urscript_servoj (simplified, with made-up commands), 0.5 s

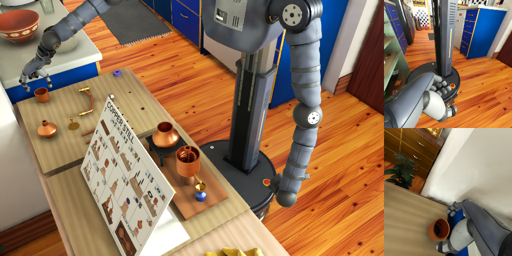R joints 56 60 -76 52 62 -36 40, 600 -615 888, 0 0 -100, 83 -56 0, 74, tips 15 2 125, 23 91 125, 6 91 125, -10 40 66, -22 40 59. L joints 9 26 -38 26 70 -81 -120, 113 366 584, -58 21 -79, 33 94 1, 37, tips 15 -21 124, 21 -72 126, 4 -73 125, -13 -73 121, -28 -75 109. Torso joints 797. Base. Camera 1017 637 1758, -53 -48 -70, -67 74 0
right: servoj([0.9851, 1.0469, -1.3223, 0.9020, 1.0735, -0.6258, 0.7060])
right: rq_move(59)
right: set_thumb([0.015, 0.002, 0.125])
right: set_index([0.023, 0.091, 0.125])
right: set_middle([0.006, 0.091, 0.125])
right: set_ring([-0.010, 0.040, 0.066])
right: set_little([-0.022, 0.040, 0.059])
left: servoj([0.1588, 0.4559, -0.6664, 0.4563, 1.2230, -1.4061, -2.0890])
left: rq_move(157)
left: set_thumb([0.015, -0.021, 0.124])
left: set_index([0.021, -0.072, 0.126])
left: set_middle([0.004, -0.073, 0.125])
left: set_ring([-0.013, -0.073, 0.121])
left: set_little([-0.028, -0.075, 0.109])
set_torso([0.797])
set_base([0.000, 0.000, 0.0000])

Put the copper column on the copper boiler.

right: servoj([0.9415, 0.9845, -1.3146, 0.8000, 1.1055, -0.5699, 0.6615])
right: rq_move(71)
right: set_thumb([0.015, 0.005, 0.125])
right: set_index([0.023, 0.090, 0.125])
right: set_middle([0.006, 0.089, 0.125])
right: set_ring([-0.010, 0.039, 0.066])
right: set_little([-0.022, 0.040, 0.060])
left: servoj([0.1568, 0.4570, -0.6660, 0.4595, 1.2233, -1.4058, -2.0882])
left: rq_move(156)
left: set_thumb([0.015, -0.020, 0.124])
left: set_index([0.021, -0.073, 0.125])
set_base([0.000, 0.000, -0.0002])
